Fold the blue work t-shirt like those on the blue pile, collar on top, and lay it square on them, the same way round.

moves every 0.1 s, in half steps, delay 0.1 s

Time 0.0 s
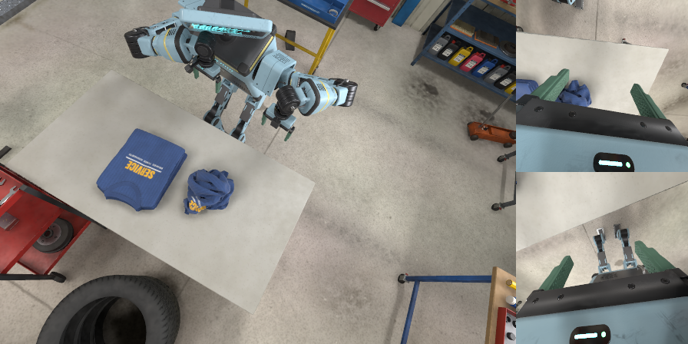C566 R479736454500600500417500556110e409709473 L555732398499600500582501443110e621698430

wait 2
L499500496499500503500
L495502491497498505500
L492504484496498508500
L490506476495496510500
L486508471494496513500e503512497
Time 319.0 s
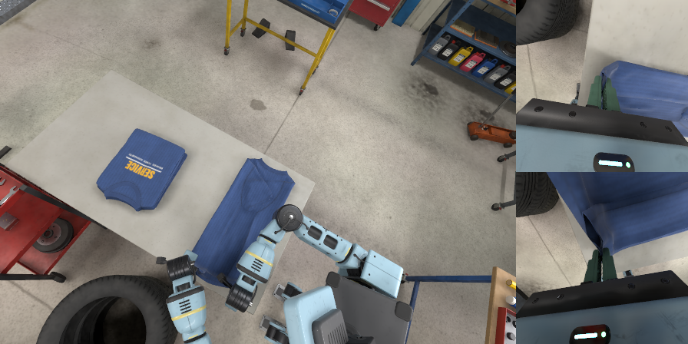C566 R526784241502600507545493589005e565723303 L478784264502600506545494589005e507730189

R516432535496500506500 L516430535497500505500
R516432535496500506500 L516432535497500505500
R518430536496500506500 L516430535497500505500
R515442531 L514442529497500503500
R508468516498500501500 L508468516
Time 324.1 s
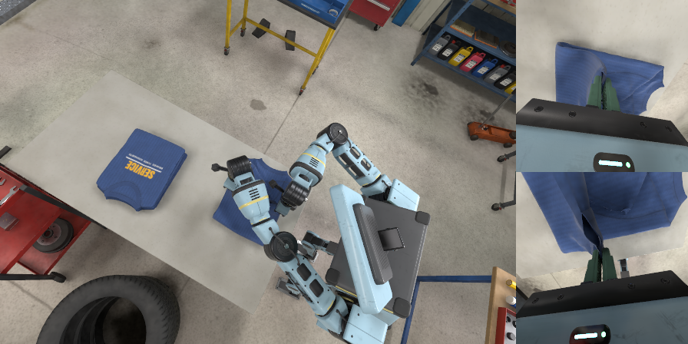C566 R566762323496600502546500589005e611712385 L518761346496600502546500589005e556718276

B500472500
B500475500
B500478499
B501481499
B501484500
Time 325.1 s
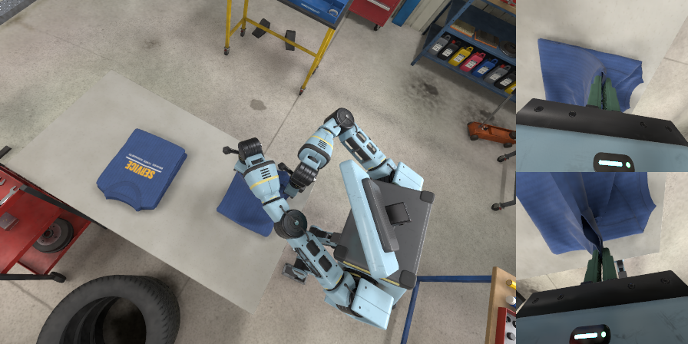C566 R575762341496600502546500589005e620712404 L526761364496600502546500589005e565717295

hold
hold
hold
hold
hold
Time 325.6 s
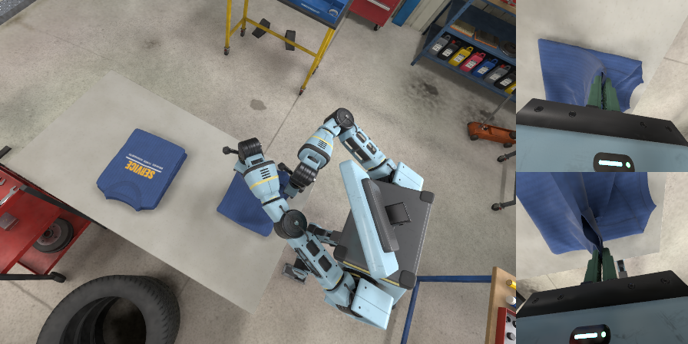C566 R575762341496600502546500589005e620712404 L526761364496600502546500589005e565718295

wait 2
R499500498 L499500498
R499500496 L499500496 B500498500
R496500493 L496500493 B500496500
R495500491 L495500491 B500495500
R494500489 L495500491 B500494500
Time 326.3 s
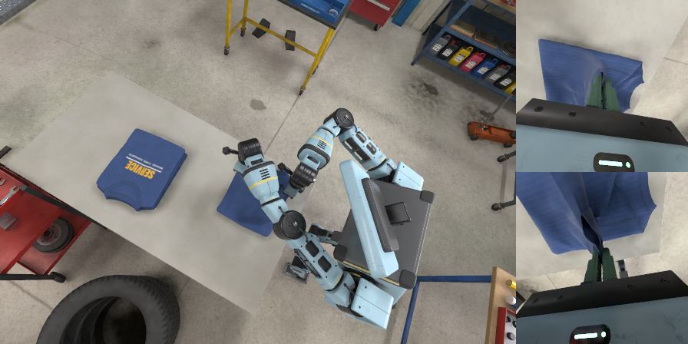C566 R575762340496600503546500589005e620712404 L526761363496600503546499589005e564717294

R493500485 L493500485 B500492500
R492500484 L492500484 B500491500
R490500482 L490500482 B500490500
R489500480 L489500480 B500488500
R489500479 L488500477 B500487500
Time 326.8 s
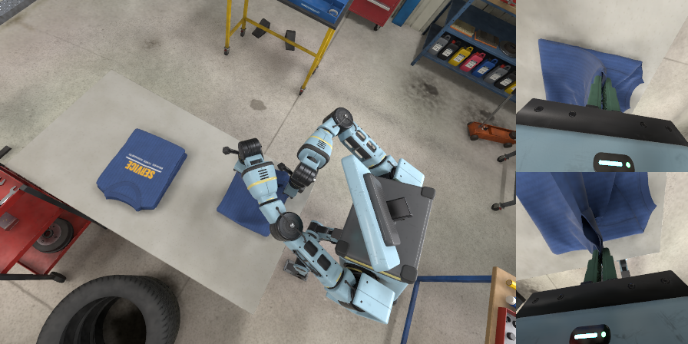C566 R575762340496600502546500589005e619712404 L526762364496600502546500589005e560717293

R488500477 L488500477 B500487500
R487500475 L487500475 B500486500
R486500471 L487500473 B500485500
R486500471 L487500473 B500484500
R484500472 L487500473 B500484500
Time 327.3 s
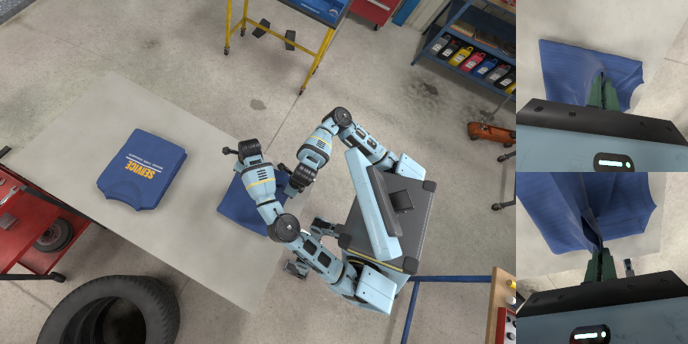C566 R575762340496600503546500589005e618712405 L526762363496600503546500589005e559717292

R484498472 L486500471 B500483500
R484498472 L483498470 B500483500
R486500471 L483498470 B500483500
R483500470 L485500469 B499483500
R483500470 L485500469 B499483501
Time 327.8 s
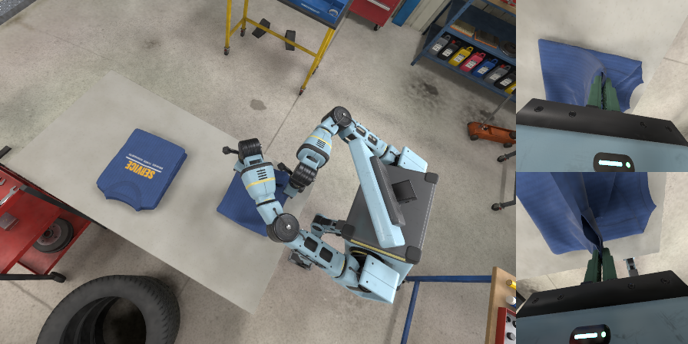C566 R575762341496600503546500589005e617712405 L526761364496600502546500589005e558717292

R486500471 L485500469 B500484501
R486500471 L486500471 B500484500
R485500473 L485502473 B500485500
R487500473 L485500475 B500485500
R487500475 L487498475 B500486500
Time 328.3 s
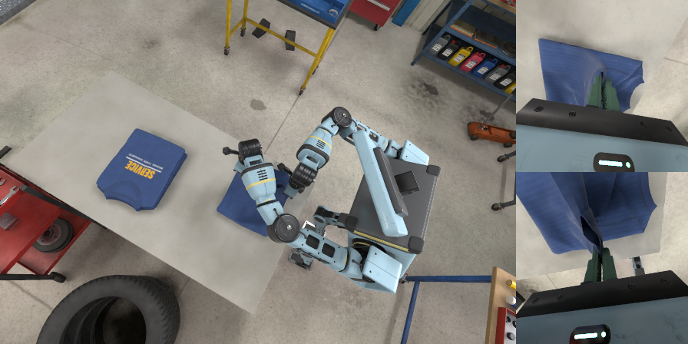C566 R575762340496600503546500589005e618712405 L526762363496600502546500589005e559718291

R488500477 L487500475 B500487500
R489500479 L489500479 B500488500
R489500480 L491500480 B500489500
R490500482 L492500484 B500490500
R492500484 L492500484 B500491500
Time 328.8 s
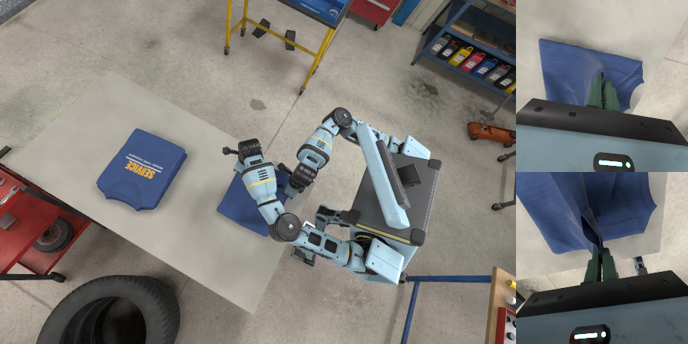C566 R575762340496600503546500589005e619712404 L526761363496600502546500589005e560718292

R494500487 L493500485 B500492500
R494500489 L494500489 B500494500
R496500493 L496500493 B500496500
R498500494 L496500495 B500497500
R499500496 L498500494
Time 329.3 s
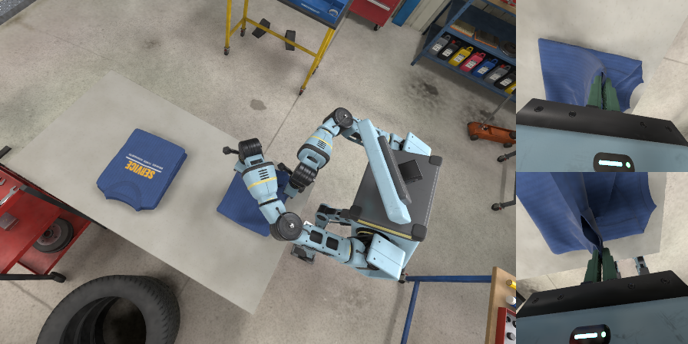C566 R575762341496600503546500589005e619713404 L526761364496600502546500589005e561718293

L499500498
hold
hold
hold
hold
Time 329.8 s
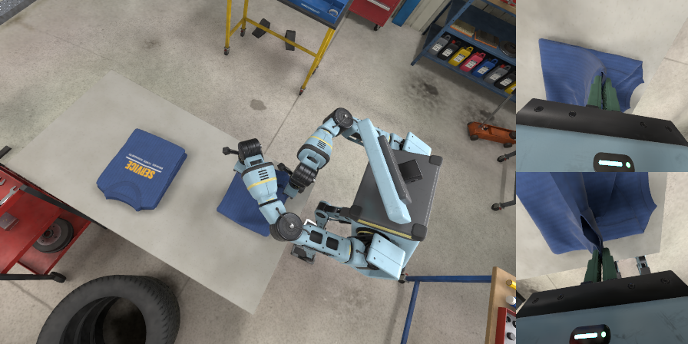C566 R575762340496600503546500589005e619713404 L526761363496600502546499589005e561718293

R506500511499500498500 L506500511499500498500
R513500519496500495500 L513502519497500497500
R515500525496500493500 L517502526496500495500
R515502527496500495500 L515504527496500495500
R514518523 L512518523
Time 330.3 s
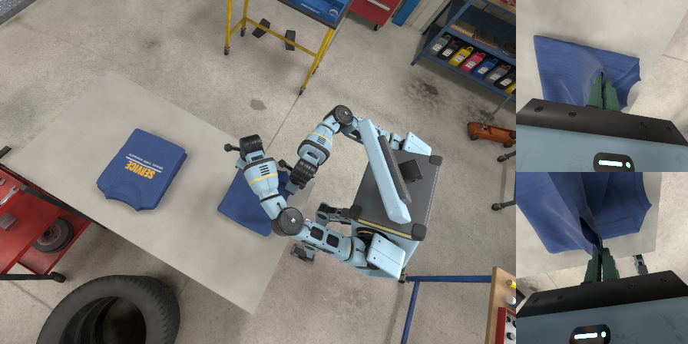C566 R577762344499600500546500589005e620713408 L529762368499600500546500589005e562718297

R511534520499500498500 L511534520
R511542520 L511542520
R509542520 L509542520
R511542520 L511544521
R511544521 L511544521
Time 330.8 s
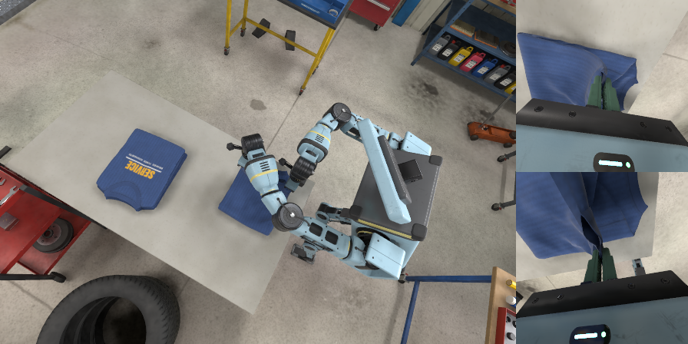C566 R580771350500600500546500589005e622718415 L532771373500600500546500589005e564722302

R511548521 L510546522
R511550521 L510552522
R511554521 L511554521
R511554521 L511554521
R511554521 L511554521
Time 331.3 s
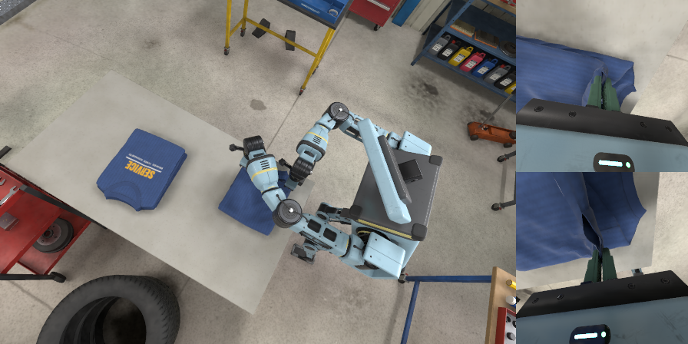C566 R583785356500600500546500589005e624725421 L535784379500600500546500589005e565729307

R511548521 L509550520
R507530515 L506532513
R501510504
hold
hold
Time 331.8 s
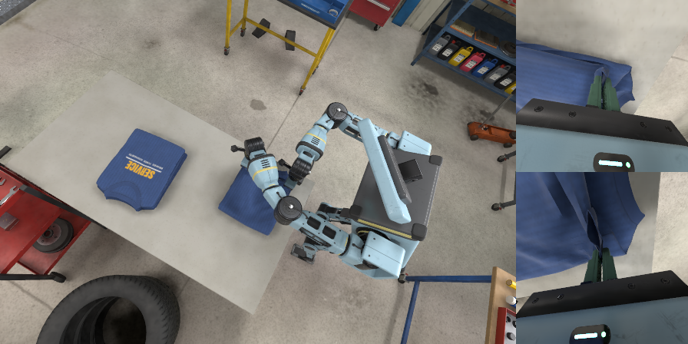C566 R585793359500600500546500589005e625731425 L536793382500600500546500589005e568734311

hold
hold
hold
R499500498 L497500499
hold
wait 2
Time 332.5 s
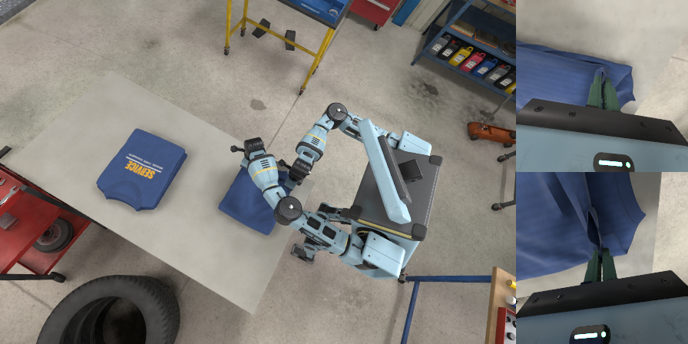C566 R585793359500600500546500589005e625731425 L536793382500600500546500589005e568734311

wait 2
R503512509 L505512509
R507524521 L508524518
R511530526 L510530524
R509526527 L509528527
R513518525 L511518528
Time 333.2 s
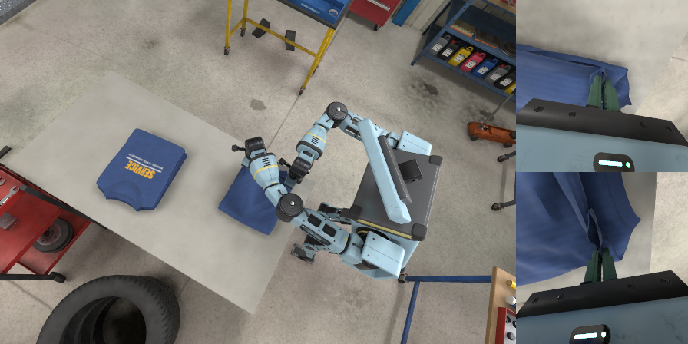C566 R586798363500600500546500589005e627733428 L538798386500600500546500589005e570736315

R515508531e517494526 L515508531
R515502533 L518502534
R515500533 L518502534
R517502532 L515504533
R515502531 L515504531
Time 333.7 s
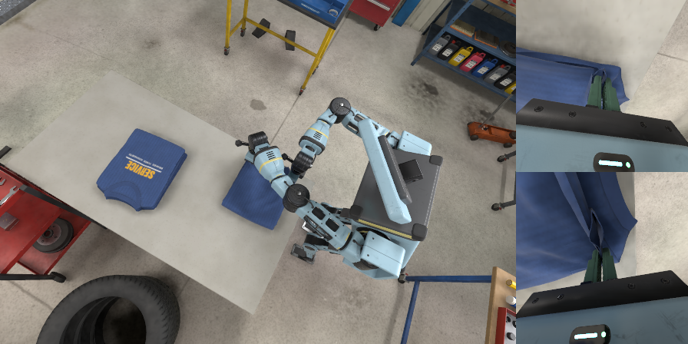C566 R590799371500600500546500589005e632733434 L542799395500600500546500589005e578738326

R509502520 L509502520
L503500508
hold
hold
hold
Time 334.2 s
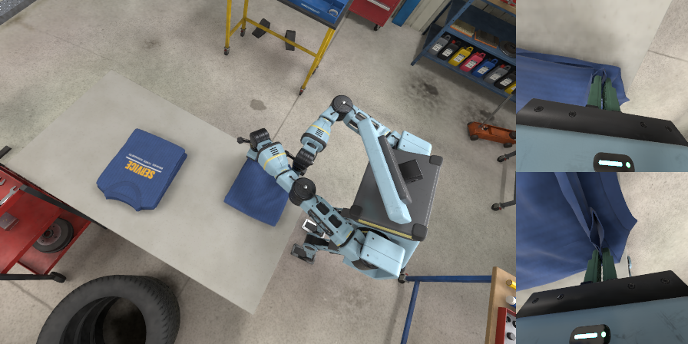C566 R592800375500600500546500589005e635733438 L543800398500600500546500589005e584738333

hold
R502500506506500498500 L503502509506500498500
R505500509511500494500 L508502516511500494500
R506502511515500493500 L508502518513500494500
R504502513515500493500 L509502520513500494500
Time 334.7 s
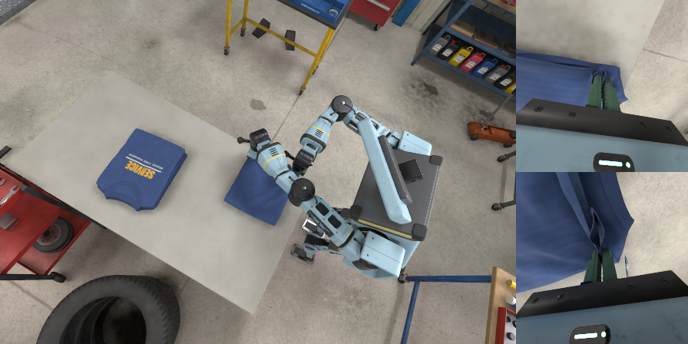C566 R592800376503600505545494589005e634732437 L544800400502600505546494589005e584738332

R504500513513500494500 L509502520515500493500
R506500511513500494500 L509502520515500493500
R506500511515500493500 L506502517513500494500
R506500511513500494500 L508502518513500494500
R504500507507500496500
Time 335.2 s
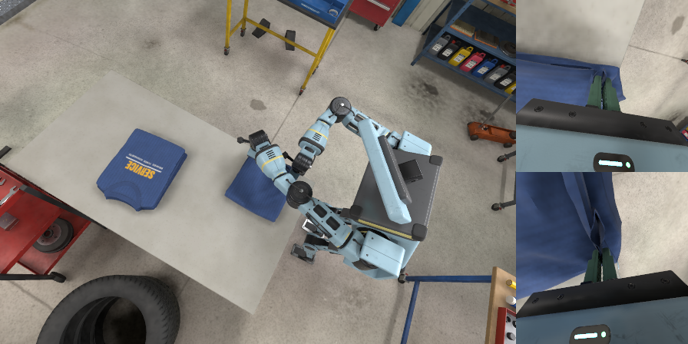C566 R594800379509598517545481587005e631730433 L547800405508598517545481587005e581739330

hold
L499500503502500499500
hold
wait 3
R500502500
R500504500
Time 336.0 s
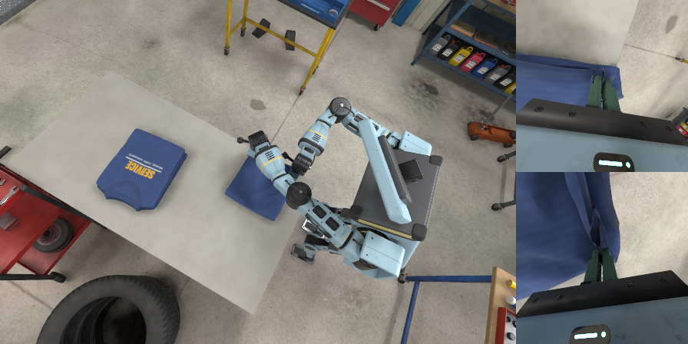C566 R594800379510598519545478587005e630730432 L547800406510598520545478587005e581740329

hold
hold
hold
R501500504504500499510 L503500503504500499510
R505498509508500497525 L505498509506500498525
R505496509507500496500 L503498509507500496500
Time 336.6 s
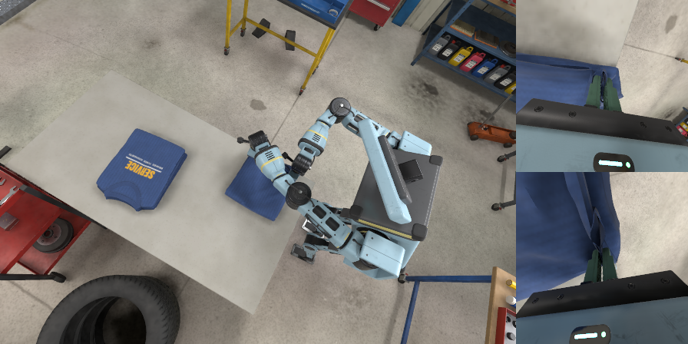C566 R594800380510597520544477587010e630730432 L547800406510597520545477586015e580740328

R505494509507500496516 L503496509507500496511
R503494509505500496500 L503496509507500496500
R503492508506500498509 L505494509506500498510
R503492509506500498500 L505492509506500498500
R504488507 L502488506
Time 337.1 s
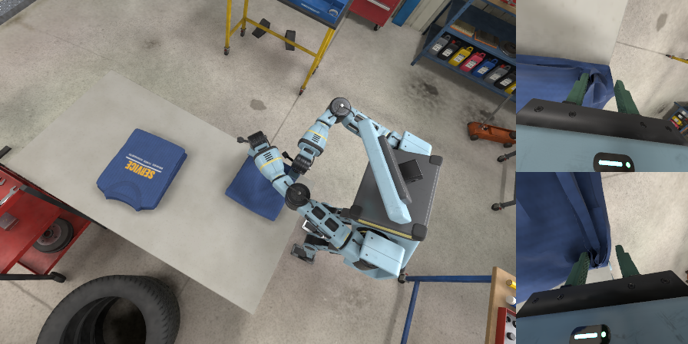C566 R595798382513596526544471585050e629728431 L549798409513596526544471585050e580740328

R504474507 L503472501
R506456504496500501500 L505456496496500501500
R505448503494500502500 L505446490494500502500
R505448503494500502500 L505448490494500502500
R503450501495500504500 L503448491494500502500
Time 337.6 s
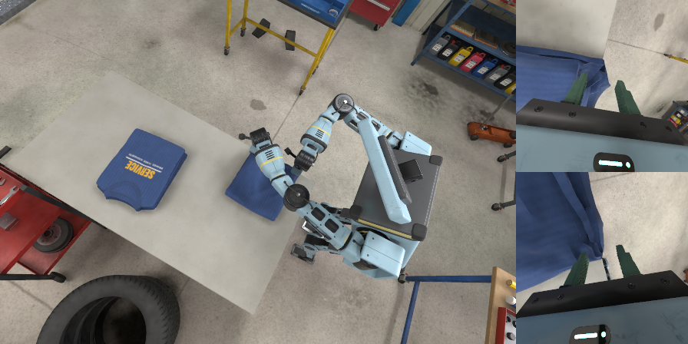C566 R597790384513596525544472585050e631724434 L550790408513596525544472585050e577736325

R504452501 L504452492494500502500
R503470503498500501500 L503470495
L501490497
hold
hold
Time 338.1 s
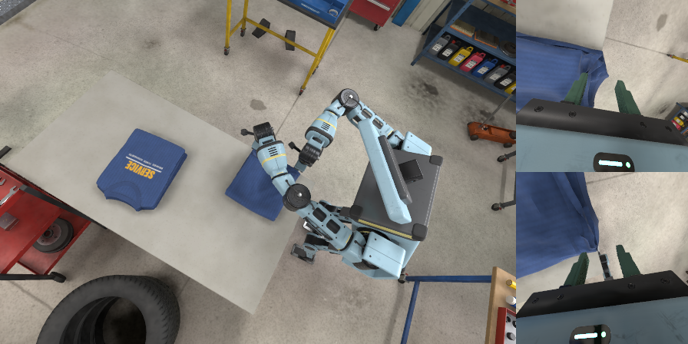C566 R598781384511597522544475586050e634719436 L550780407511597522544475586050e576731324

L500500500
B500498503
B499493508
R500500500 B498487514
B497482519
